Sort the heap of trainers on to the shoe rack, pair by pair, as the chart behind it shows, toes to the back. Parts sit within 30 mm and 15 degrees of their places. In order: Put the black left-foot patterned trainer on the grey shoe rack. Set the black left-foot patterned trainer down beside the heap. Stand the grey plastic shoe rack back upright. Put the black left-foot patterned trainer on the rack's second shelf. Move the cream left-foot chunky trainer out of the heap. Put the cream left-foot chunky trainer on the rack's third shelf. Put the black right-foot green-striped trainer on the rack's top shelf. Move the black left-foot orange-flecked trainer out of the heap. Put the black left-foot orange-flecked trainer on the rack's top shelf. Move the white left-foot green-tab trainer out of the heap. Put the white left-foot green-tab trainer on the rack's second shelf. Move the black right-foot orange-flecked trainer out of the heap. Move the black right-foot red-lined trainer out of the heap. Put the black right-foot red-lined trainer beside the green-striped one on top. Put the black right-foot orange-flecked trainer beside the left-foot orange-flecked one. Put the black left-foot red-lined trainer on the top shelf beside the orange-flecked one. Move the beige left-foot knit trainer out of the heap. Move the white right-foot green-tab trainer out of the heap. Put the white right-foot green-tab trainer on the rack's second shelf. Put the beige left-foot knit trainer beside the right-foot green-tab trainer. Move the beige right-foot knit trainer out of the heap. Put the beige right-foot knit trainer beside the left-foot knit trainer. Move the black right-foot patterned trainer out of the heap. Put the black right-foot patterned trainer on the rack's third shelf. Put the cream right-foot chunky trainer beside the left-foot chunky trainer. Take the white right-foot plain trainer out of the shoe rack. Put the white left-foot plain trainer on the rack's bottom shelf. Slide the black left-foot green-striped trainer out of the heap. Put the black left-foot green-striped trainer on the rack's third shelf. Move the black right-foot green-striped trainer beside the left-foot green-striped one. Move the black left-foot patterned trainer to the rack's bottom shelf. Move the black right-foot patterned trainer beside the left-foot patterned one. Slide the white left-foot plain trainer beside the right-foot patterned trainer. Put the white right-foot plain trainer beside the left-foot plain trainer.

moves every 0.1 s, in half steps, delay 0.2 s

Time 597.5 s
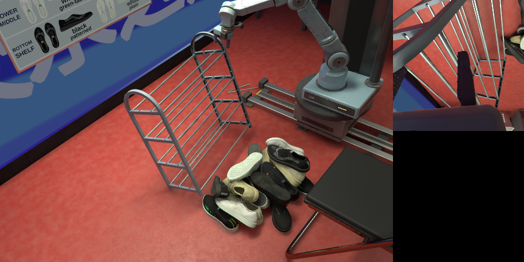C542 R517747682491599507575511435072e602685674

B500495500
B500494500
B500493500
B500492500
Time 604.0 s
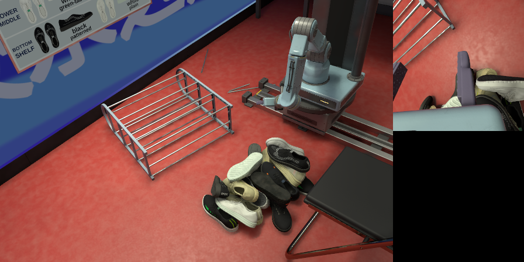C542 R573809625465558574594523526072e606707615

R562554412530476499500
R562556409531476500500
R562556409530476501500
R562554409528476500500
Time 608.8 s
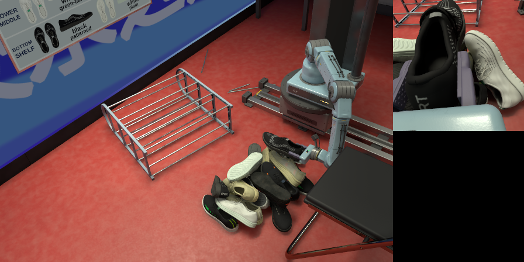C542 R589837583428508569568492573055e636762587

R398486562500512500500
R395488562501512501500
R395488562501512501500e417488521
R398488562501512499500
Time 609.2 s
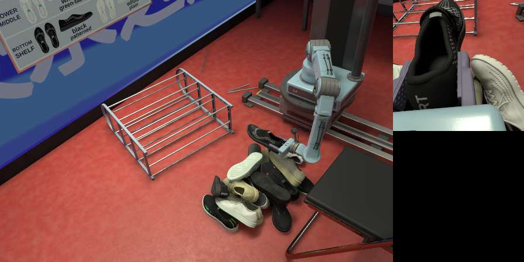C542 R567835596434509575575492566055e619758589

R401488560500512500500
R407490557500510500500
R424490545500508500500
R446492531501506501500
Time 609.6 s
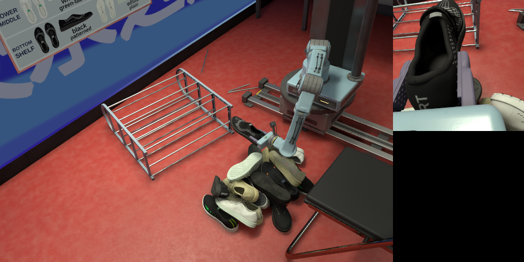C542 R545833610442509581580491559055e602756595

R473496516
hold
hold
hold
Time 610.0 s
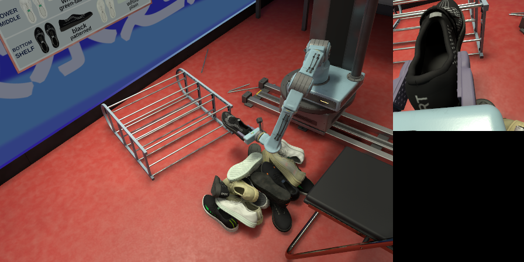C542 R535832616445509583582491556055e597757597

hold
R487500513500500500500
R473500527
R460498548
R455498562e453490527
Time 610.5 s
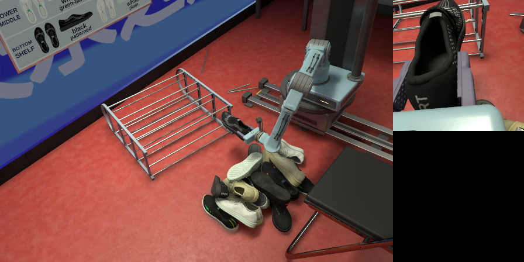C542 R535832617444509583582491556055e597756597

R452500574e449490531
R451502575
R452500574
R453500572
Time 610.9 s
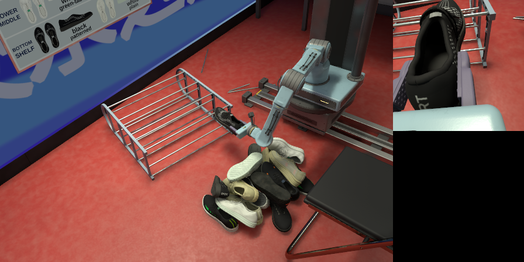C542 R525832629445509583582491556055e587755603

R451500572
R452500574
R452500574
R453502569
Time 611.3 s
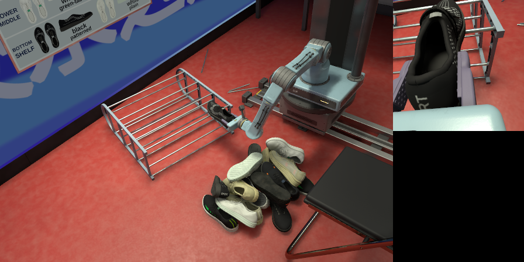C542 R515832645445509583582491556055e579754609

R459504561500502500500e460504537
R469506545
R483518525499500499500
R493528513497500494516
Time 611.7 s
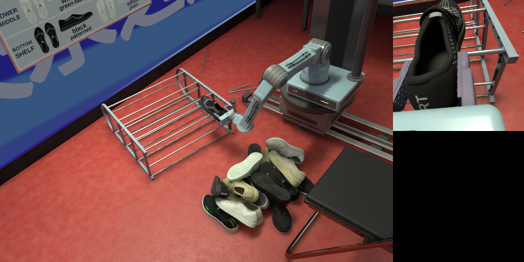C542 R505833660445509583583491556055e570755616

R496526510497502492500
R497514508
hold
R501502501
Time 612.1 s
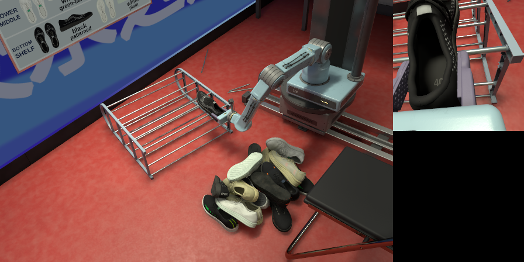C542 R503836663444511582582492557063e567757619

R503500503
R506500503
R506500503
hold
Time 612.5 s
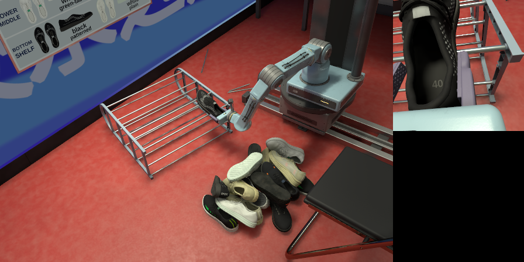C542 R503836664445512583582491556071e567757619

hold
hold
R500500500500500500489
hold
hold
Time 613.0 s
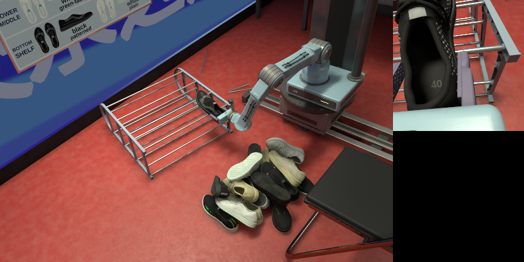C542 R503836664445512583582491556071e567757619

hold
hold
hold
R500502503500502500490
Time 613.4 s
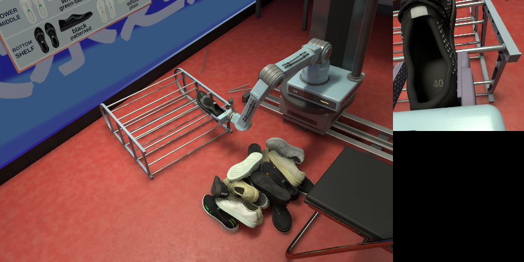C542 R503836664445512582582491556066e567757619

R500502503500502500490
R500502503500500500490
hold
hold
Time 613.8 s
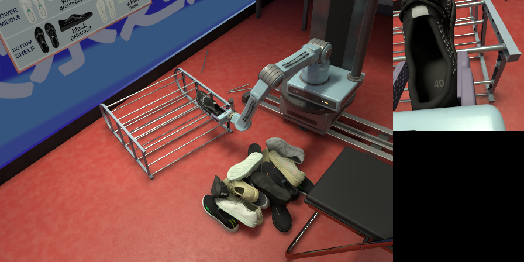C542 R503836664445512583582491556064e567757619

R500500503501502499500
R501492501
R504476499
R510460490500500500490
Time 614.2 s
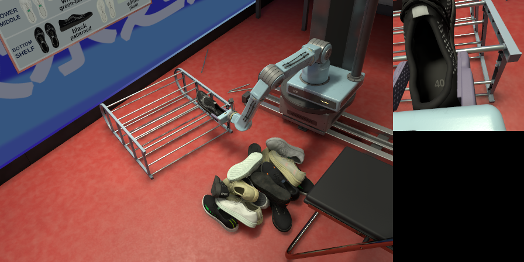C542 R503836664445512582582491556063e567756619

R520450480500500503500
R525450474
R527456476
R520470483
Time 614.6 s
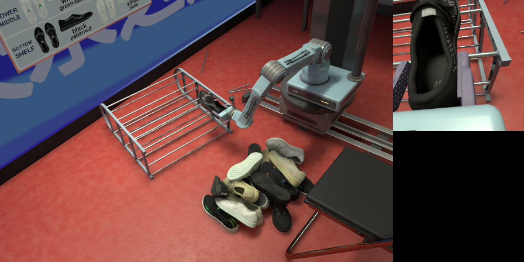C542 R507828661445512583582491556062e572747617

R508486491
R501496499
hold
hold
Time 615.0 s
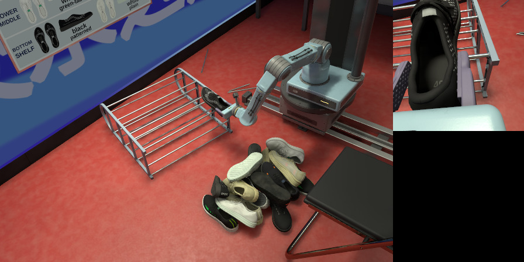C542 R510823658445512583582491556061e574744616

R521504484500510503500
R547508467500520503500
R572512450499532504500e518514479
R593516440497544506500e520520477
R606522430496552507460
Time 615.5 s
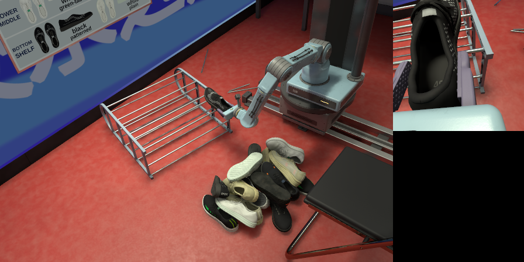C542 R515824655451512586586492550061e576745614

R610524429496554507490
R613524426496556507460
R586520442496546504465
R542510472
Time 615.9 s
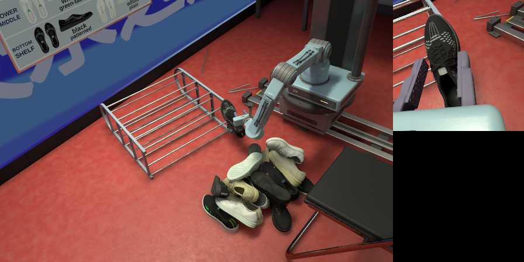C542 R539828639488514598599498512037e583752607

hold
hold
R493514510493492496540
R486530523484482493540
